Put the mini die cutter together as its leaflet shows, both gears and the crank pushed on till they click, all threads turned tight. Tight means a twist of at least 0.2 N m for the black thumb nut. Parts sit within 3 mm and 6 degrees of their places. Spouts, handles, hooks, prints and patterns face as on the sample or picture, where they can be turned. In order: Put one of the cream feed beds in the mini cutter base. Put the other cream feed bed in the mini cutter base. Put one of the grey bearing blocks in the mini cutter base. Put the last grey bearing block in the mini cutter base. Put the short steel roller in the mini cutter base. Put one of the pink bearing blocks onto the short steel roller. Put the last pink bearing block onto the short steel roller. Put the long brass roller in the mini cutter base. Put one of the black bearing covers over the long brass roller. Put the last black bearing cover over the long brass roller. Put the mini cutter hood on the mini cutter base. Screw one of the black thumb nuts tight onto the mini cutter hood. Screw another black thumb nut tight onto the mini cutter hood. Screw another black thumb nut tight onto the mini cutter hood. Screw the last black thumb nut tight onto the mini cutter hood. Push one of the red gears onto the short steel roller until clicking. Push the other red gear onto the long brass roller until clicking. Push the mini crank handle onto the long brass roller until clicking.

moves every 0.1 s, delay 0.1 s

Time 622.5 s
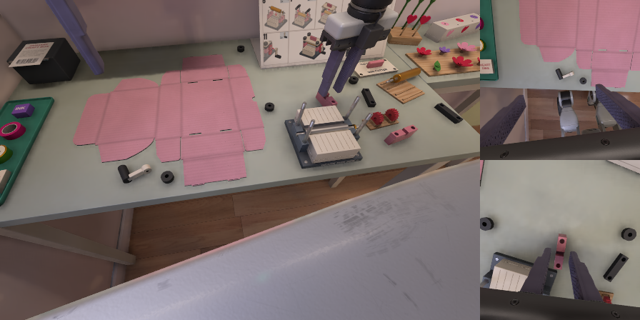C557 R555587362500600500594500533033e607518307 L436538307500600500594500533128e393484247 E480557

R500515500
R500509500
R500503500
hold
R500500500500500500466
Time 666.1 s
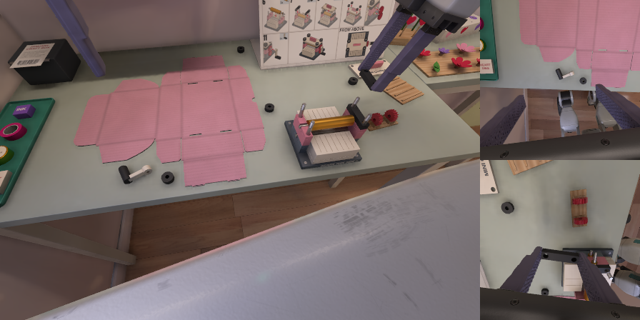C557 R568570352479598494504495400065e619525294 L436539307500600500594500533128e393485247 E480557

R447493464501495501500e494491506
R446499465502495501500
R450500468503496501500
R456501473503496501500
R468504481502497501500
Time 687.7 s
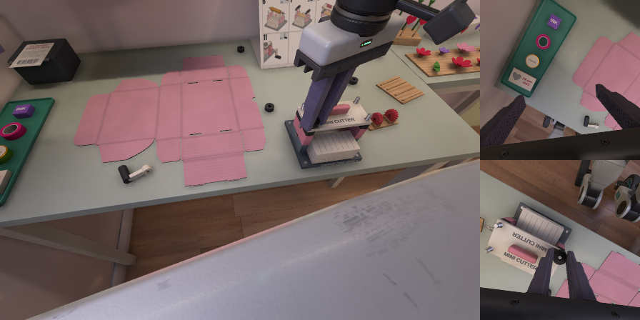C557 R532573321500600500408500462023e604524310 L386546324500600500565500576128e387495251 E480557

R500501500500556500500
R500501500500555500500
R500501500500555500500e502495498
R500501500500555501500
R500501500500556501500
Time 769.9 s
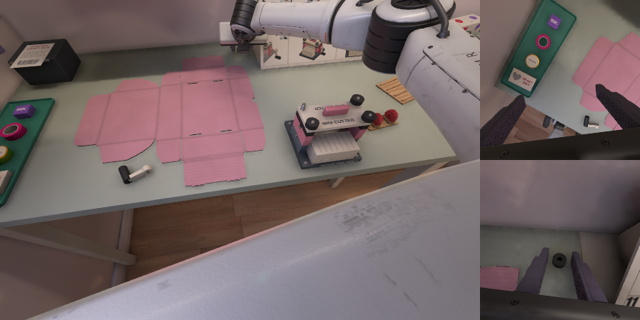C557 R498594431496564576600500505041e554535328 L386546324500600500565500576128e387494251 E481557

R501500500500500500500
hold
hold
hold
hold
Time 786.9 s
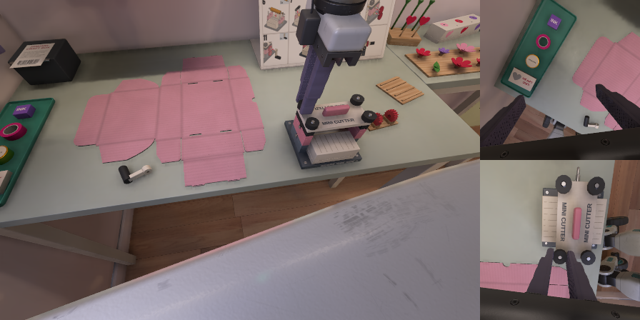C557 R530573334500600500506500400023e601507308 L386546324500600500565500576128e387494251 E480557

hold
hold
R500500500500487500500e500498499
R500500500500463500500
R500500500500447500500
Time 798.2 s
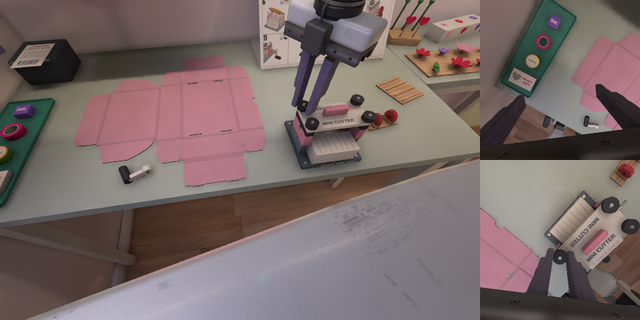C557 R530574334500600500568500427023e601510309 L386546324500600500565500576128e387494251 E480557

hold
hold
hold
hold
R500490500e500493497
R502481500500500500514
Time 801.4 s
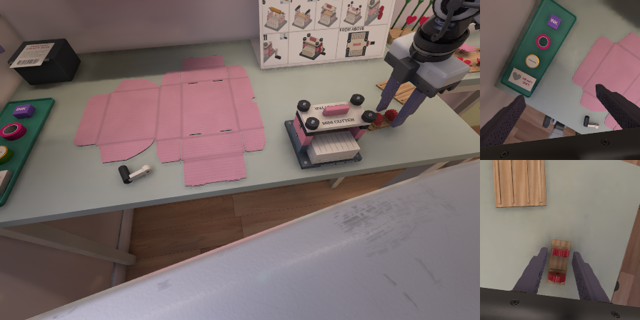C557 R591593346520598506528500404045e626531284 L386546324500600500565500576128e387494251 E481557

R500500500500500500460
R500500500500500500469
hold
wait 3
R500489500500499500500
R499479500499497500500
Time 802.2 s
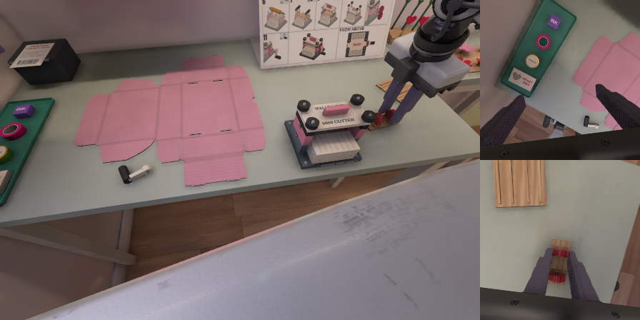C557 R591593346520598506528500404028e626531284 L386546324500600500565500576128e387494251 E480557

R497477500497489501500
R495480500495479502500
R493485500494469502500
R492490499493462503500
R492494498493460503500
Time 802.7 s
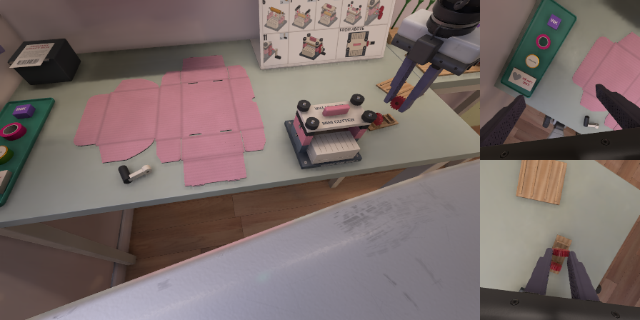C557 R589582346516599505556495417028e625529285 L386546324500600500565500576128e387494251 E480557

R493494496494459503500
R494492494495458504500
R495490492495458504500
R497487490496458503500
R497486488497458503500
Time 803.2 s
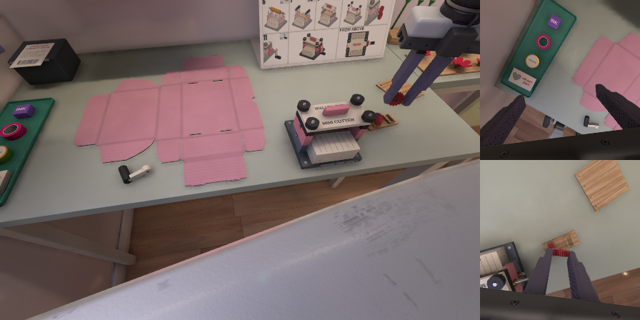C557 R586578343506600503598494482028e626530284 L386546324500600500565500576128e387494251 E481557

R497487487498458504500
R497491487499458505500
R495498489499458505500
R493505491500458505500
R492512494501458506500e502509494 Le500500501
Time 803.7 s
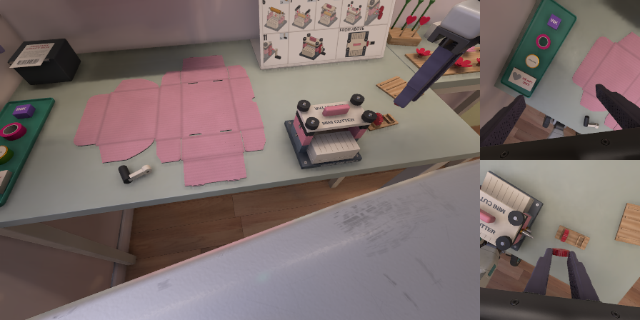C557 R584573337497600501581502559028e628532279 L386546324500600500565500576128e387494251 E480557

R491517496502458506500e502510494
R488522498503457507500e501509494
R487525498503459507500
R488523499504465507500
R489520499504472506500
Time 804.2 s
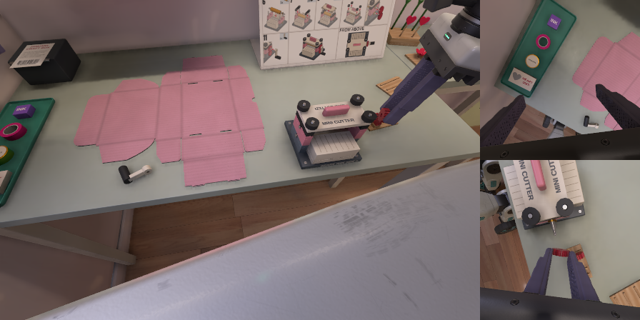C557 R578583334485599498515504599028e629536276 L386546324500600500565500576128e387494251 E480557

R488513499503482504500
R487507499502491502500
R488502498
R491500499500499500500
hold
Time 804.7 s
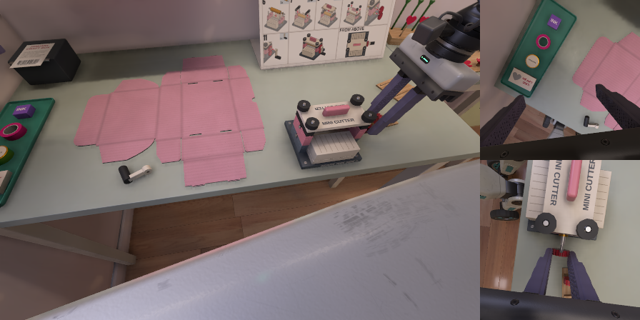C557 R571589334480598497485500599028e629536276 L386546324500600500565500576128e387494251 E481557

R499500500
hold
hold
R499500499
R498500498
R495500498
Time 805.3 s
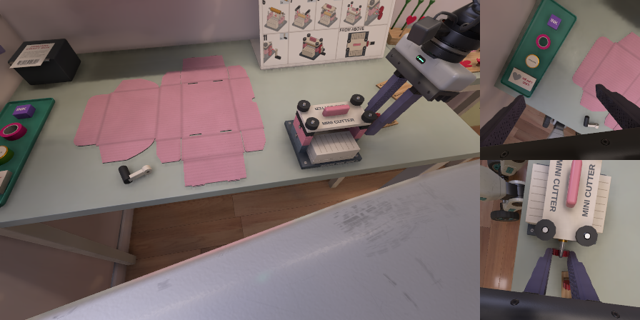C557 R570589333480598497485500599028e629536277 L386546324500600500565500576128e387494251 E480557

R493500499500500501500
R495500500
hold
hold
hold
R497500499
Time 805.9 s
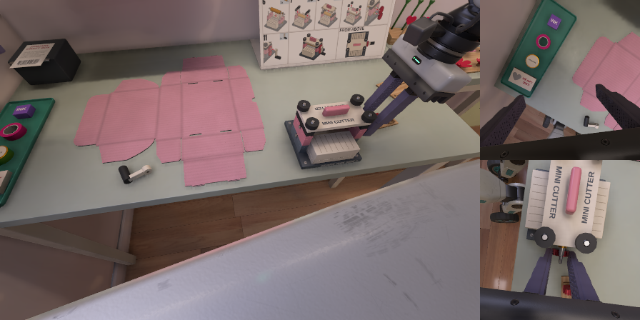C557 R568589333479598497485500599028e628535277 L386546324500600500565500576128e387494251 E480557

R494500499
R492500499500500501500
R491500498499500502500
R488500498499500503500
R485500497499500504500
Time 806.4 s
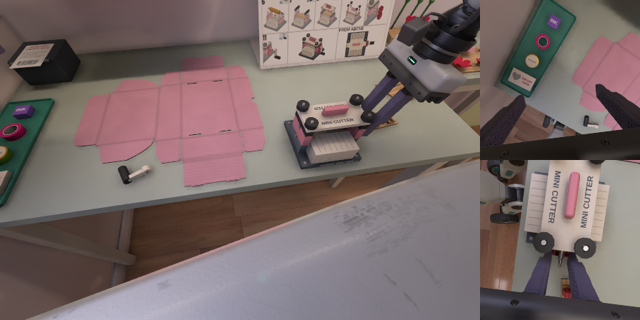C557 R566589333479598497485500599028e628534278 L386546324500600500565500576128e386494251 E480557

R485500497
R486500497500499505500
hold
hold
R491500498499499503500
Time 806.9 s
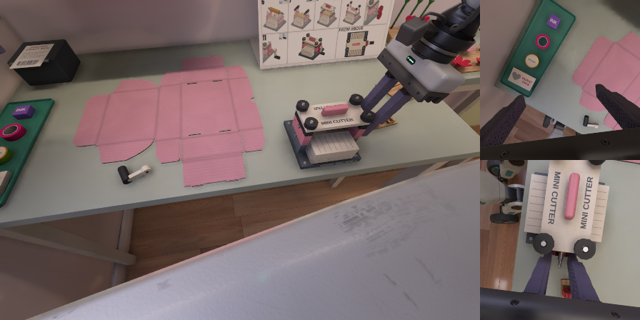C557 R565589333479598497485500599028e627534279 L386546324500600500565500576128e386494251 E481557

R496499499500499502500
R501499500500500501500
R505499501
R505499501500500500500
R505499500 L501500501
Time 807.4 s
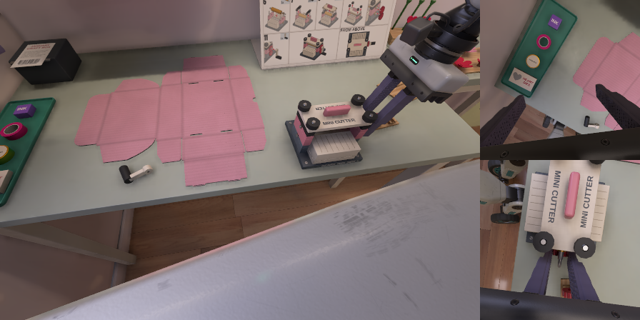C557 R567589333479598496485500599028e628534278 L386546324500600500565500576128e387494251 E481557

hold
hold
R502499500
R499499499
R499500499
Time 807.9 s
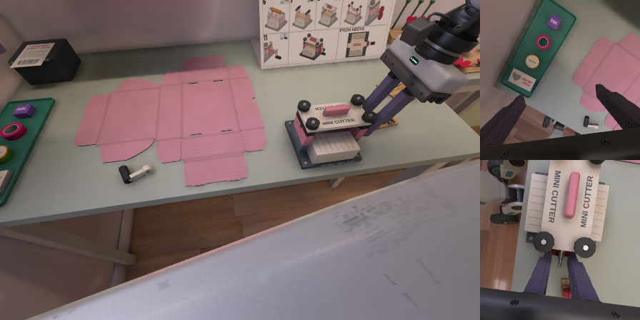C557 R566589333479598497485500599028e628535278 L387546324500600500565500576128e387494251 E481557

R498500499500499500510 L499500499
R499500499500500500509
hold
hold
hold
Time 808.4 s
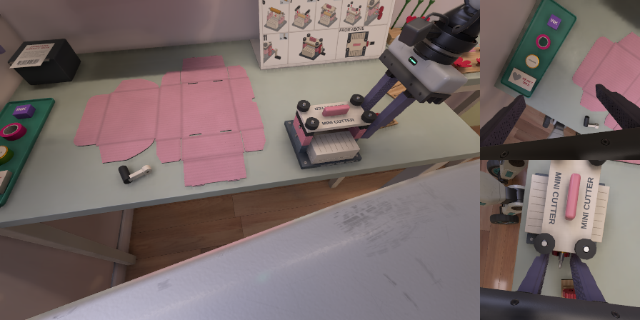C557 R566589333479598497485500599037e628534278 L386546324500600500565500576128e387494251 E481557

hold
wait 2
R504491501
R509482503500499498508
R518477507502497491500
R525477513505494482500
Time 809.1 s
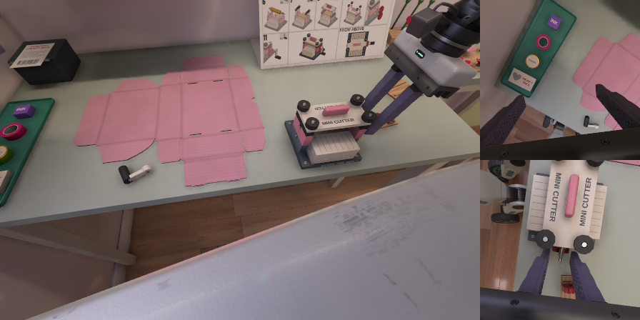C557 R568585333480598497484500599037e628534278 L386546324500600500565500576128e387494251 E481557

R525490518506492476500 L500500500
R520506520505492475500
R514514515503495482500e490485516
R508514508502498490500
R503508504
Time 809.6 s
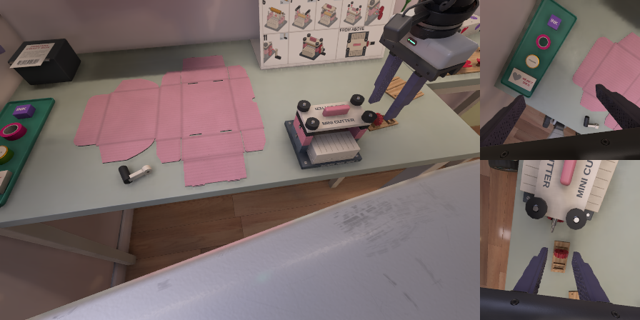C557 R579583341517598504473500596045e623526288 L386546324500600500565500576128e387494251 E481557

hold
R500501500
hold
R500501500500499500500
R500508500
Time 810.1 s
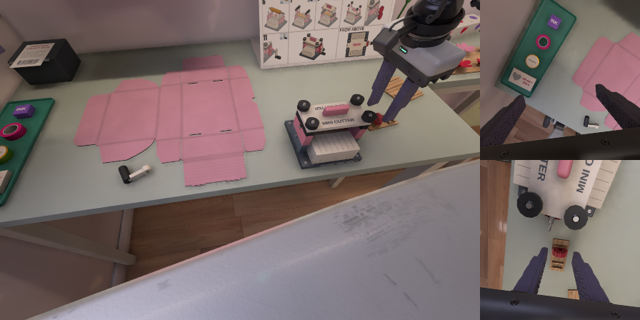C557 R580585342520598506472500596045e623525289 L386546324500600500565500576128e387494251 E481557

R501516500
R503519500
R502517500501500501500
R501510500
R501503500500500500500
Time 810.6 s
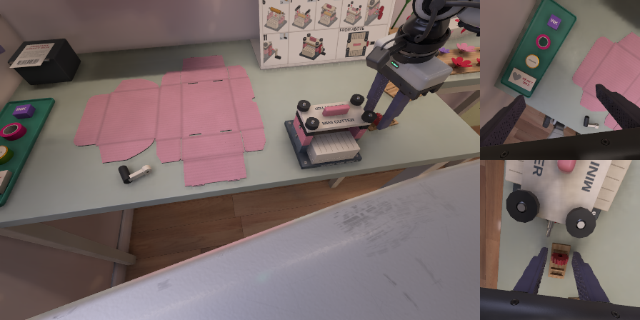C557 R581593343520598506471500596045e623527288 L386546324500600500565500576128e387494251 E480557

R500500500
R500500500500500500460
R500500500500500500460
R500500500500500500460
hold
hold
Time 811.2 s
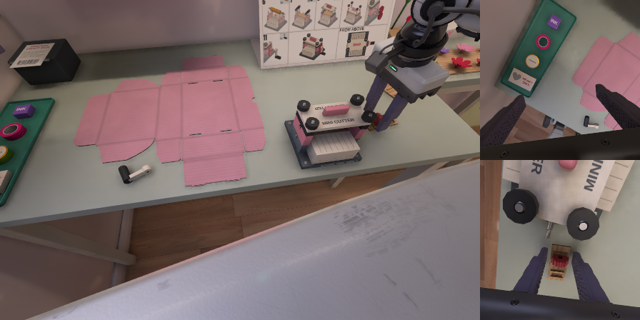C557 R581593343520598506471500596041e623527288 L386546324500600500565500576128e387494251 E480557

R500500500500500500470
hold
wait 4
R500489500
R500478500500503501500
R501477498502513502500
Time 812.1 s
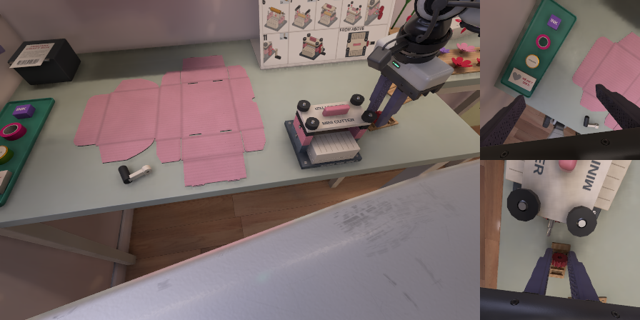C557 R581590342520598506472500596028e623527288 L386546324500600500565500576128e387494251 E480557

R502482497504523504500
R502488496505532506500
R502493496504539507500
R502497496504542507500
R502499496504543507500
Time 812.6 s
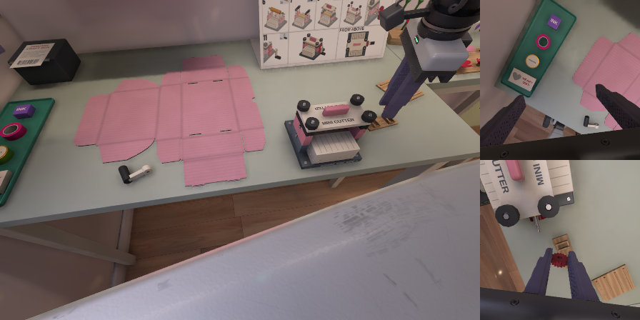C557 R582583341513599505527492596028e625528285 L386546324500600500565500576128e387494251 E480557

R502499496503543506500
R501500497502543506500
R500501498501543506500
R499500498500543506500
R499500498500543506500
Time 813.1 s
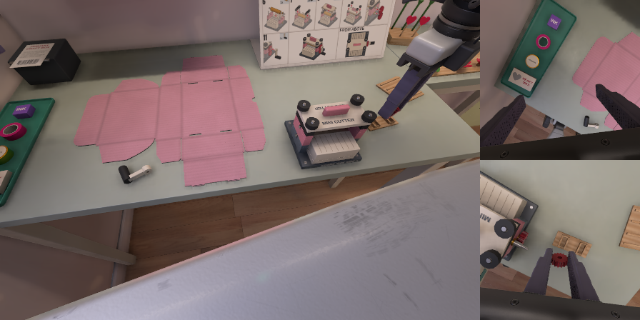C557 R582582339503600502589496545028e627531281 L386546324500600500565500576128e387494251 E481557

R499500499499543506500
R500500499498543506500
R500500499497543506500
R500500498496543505500
R500499497495543505500e502507496 Le500500500
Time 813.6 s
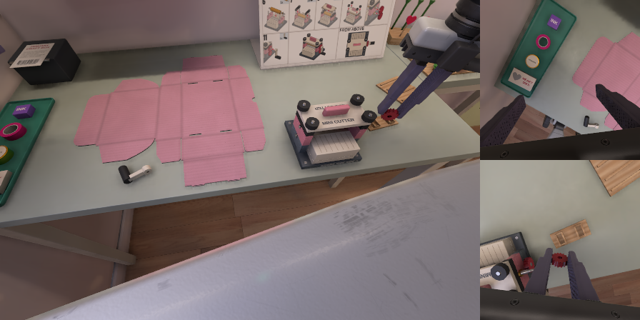C557 R582582338493600500593507465028e628533278 L386546324500600500565500576128e387494251 E481557

R500499496494543505500
R499498496493543505500
R497500494492541504500
R493499495492537504500
R486499495494528503500
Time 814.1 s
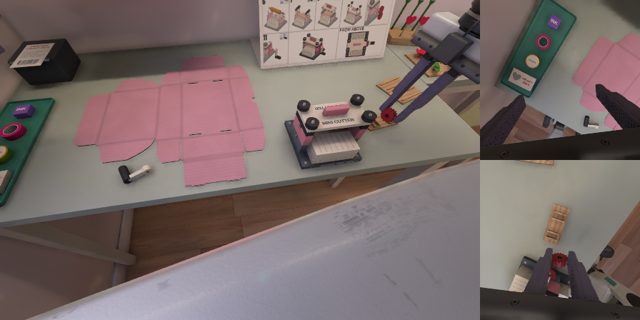C557 R581582336483598498539505408028e629536275 L386546324500600500565500576128e387494251 E480557

R482499495496518502500
R484500496498509501500
R489500498499503500500
R495500499
hold
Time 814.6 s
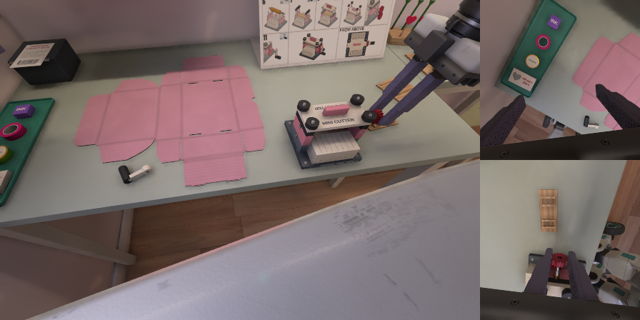C557 R574582334480598497516500401028e629535276 L386546324500600500565500576128e387494251 E480557

R500500500
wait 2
R499500500
R497500500
R493501499
R490501498
R489500498500500501500
